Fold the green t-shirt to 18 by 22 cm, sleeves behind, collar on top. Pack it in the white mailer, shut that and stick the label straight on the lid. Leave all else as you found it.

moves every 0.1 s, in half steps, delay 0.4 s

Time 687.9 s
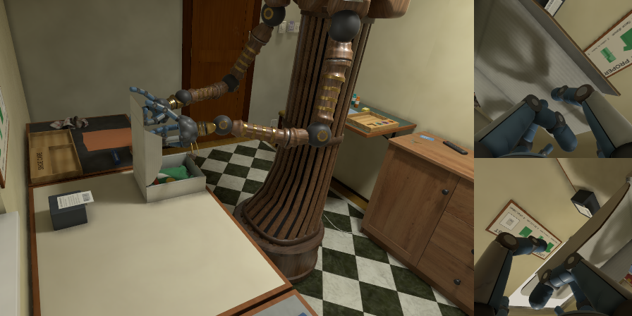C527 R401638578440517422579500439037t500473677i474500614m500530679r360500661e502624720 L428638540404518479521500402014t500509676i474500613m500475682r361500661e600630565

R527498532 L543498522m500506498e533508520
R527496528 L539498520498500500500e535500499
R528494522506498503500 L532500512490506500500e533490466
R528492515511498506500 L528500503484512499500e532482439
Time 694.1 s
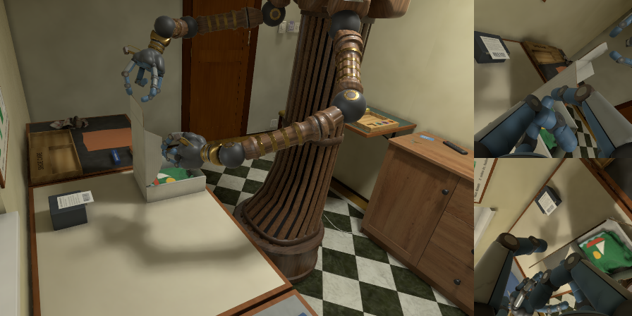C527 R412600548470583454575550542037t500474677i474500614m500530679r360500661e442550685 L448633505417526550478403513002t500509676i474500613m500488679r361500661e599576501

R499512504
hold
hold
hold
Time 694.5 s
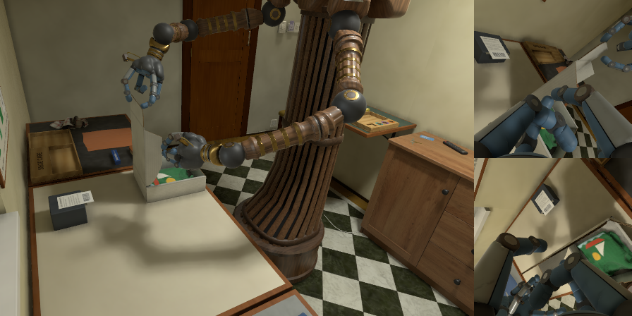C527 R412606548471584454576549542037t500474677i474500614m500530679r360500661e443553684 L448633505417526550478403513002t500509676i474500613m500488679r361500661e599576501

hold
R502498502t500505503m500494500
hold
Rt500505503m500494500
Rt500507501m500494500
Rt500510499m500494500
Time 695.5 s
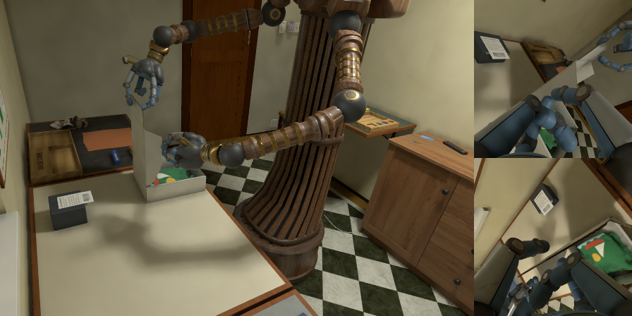C527 R411608548471584454576550542022t500481681i474500614m500523679r360500661e443554684 L448633505417526550478403513002t500509676i474500613m500488679r361500661e599576501

Rt500505496m500494499
Rm501494499
Rm501494499
Rt500507495
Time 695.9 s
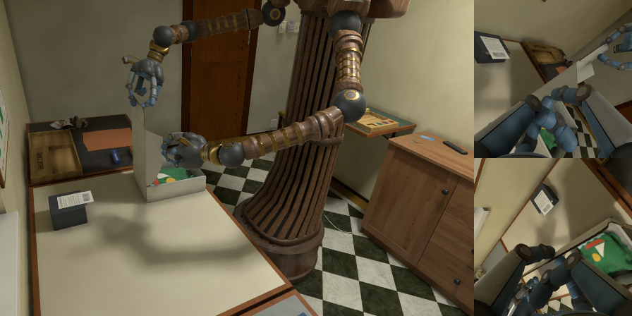C527 R411608548471584454576550542004t500493677i474500614m500517680r360500661e443554684 L448633505417526550478403513002t500509676i474500613m500488679r361500661e599576501

Rt500509494m501492498
Rt500512492
Rt500514491
hold
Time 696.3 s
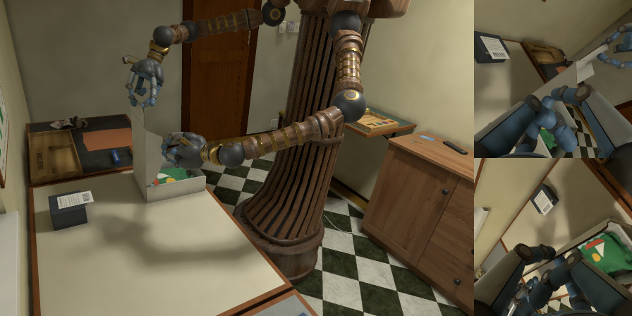C527 R411608548471584454576549542002t500492677i474500614m500515681r360500661e443554684 L448633505417526550478403513002t500509676i474500613m500488679r361500661e599576501

hold
hold
R501498504497500504500t500503499
R503500505495500505500t500505497
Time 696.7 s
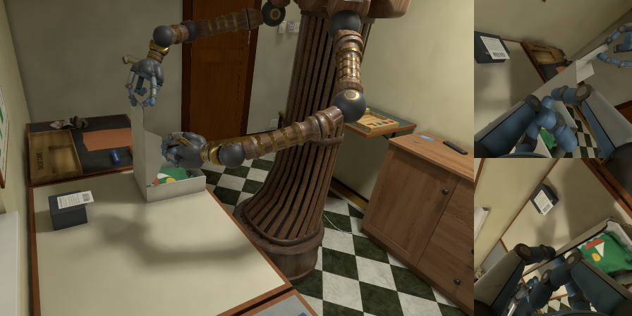C527 R411608548471584454576549542001t500493676i474500614m500514682r360500661e443554684 L448633505417526550478403513002t500509676i474500613m500488679r361500661e599576501

R505500505495500507500t500507495
R507500505494500509500
R509502508493502513500t500509494
R511502508491502515500t500511493
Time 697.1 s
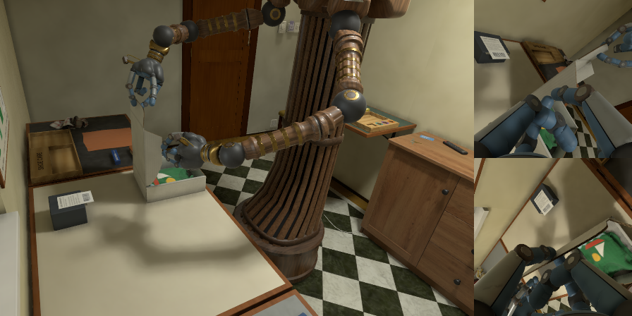C527 R412608548470583453575551542002t500492677i474500614m500514682r360500661e443554686 L448633505417526550478403513002t500509676i474500613m500488679r361500661e599576501

R512504510491500517500
R516506511490500519500
R518510512488500520500
R516512511488500520500
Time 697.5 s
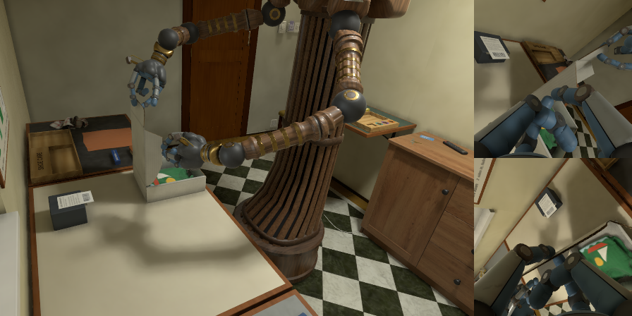C527 R413608548463579450571558539002t500492677i474500614m500514682r360500661e444558689 L448633505417526550478403513002t500509676i474500613m500488679r361500661e599576501

R516514511490500519500
R514518511490500519500t500507495
R513520509490500520500t500510493
R511522508488500520500t500514492
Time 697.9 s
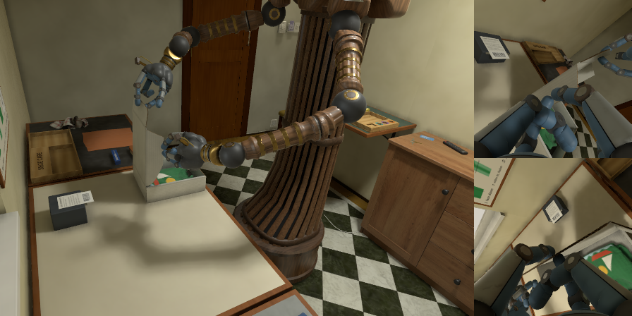C527 R416608550453569444563570534002t500491678i474500614m500513681r360500661e445564695 L448633505417526550478403513002t500509676i474500613m500488679r361500661e599576501

R511524508488500518500t500519489
R511524508490500519500
R511524508490500519500
R509526506490502519500
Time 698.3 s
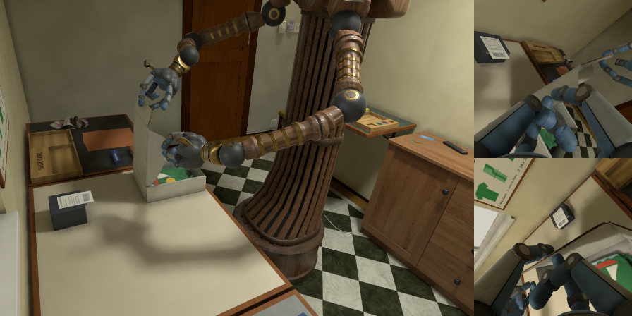C527 R418610552444557439552581529002t500488679i474500614m499510680r360500661e449572699 L448633505417526550478403513002t500509676i474500613m500488679r361500661e599577501

R507528505490502519500
R505526505490500520500
R505524505488500520500
R505522507488500518500
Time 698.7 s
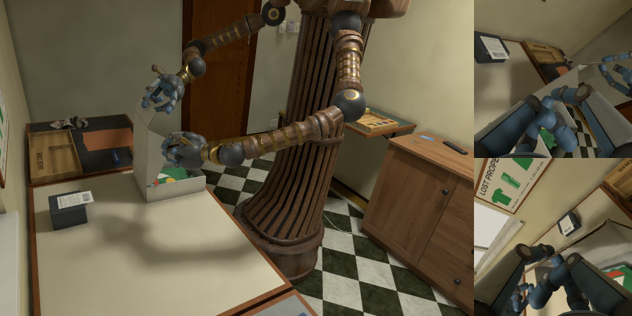C527 R421613553438544435540589522000t500491678i474500614m499510680r360500661e454582703 L448633505417526550478403513002t500509676i474500613m500488679r361500661e599577501

R505522505490500519500
R503520505490500520500t500500498
R501524504488500520500t500498499
R499524504488502518500t500497499e529534495
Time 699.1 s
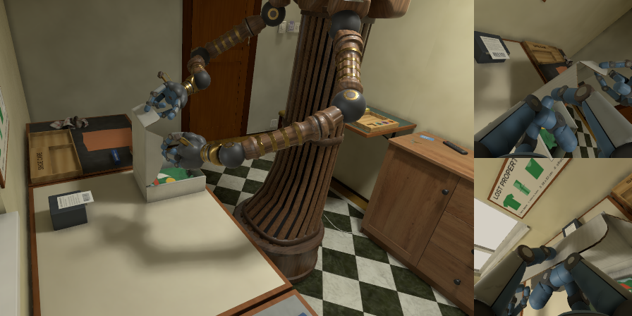C527 R422617553432529433527595514000t500495676i474500614m500512681r360500661e460591705 L448633505417526550478403513002t500509676i474500613m500488679r361500661e599577501

R498526502490502519500t500503497m501495498e526530491
R498526502490500519500t500511493m500496498
R498526502490500519500t500518489m500496499
R494526501490500519500t500518489m500495498
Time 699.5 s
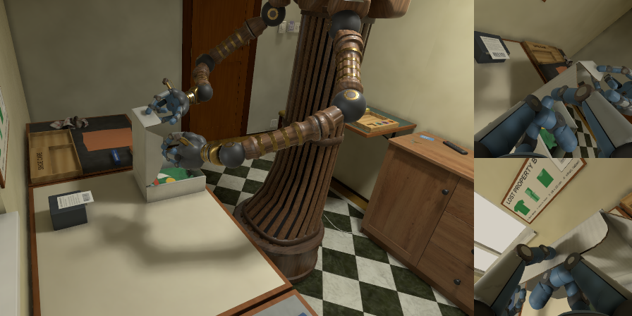C527 R422620554429514431513599506000t500491677i474500614m500510680r360500661e467599706 L448633505417526550478403513002t500509676i474500613m500488679r361500661e599576501

R492524500491500517500t500517489
R492522500491500515500t500517489
R494518501493500513500
R494516501494500511500t500515490
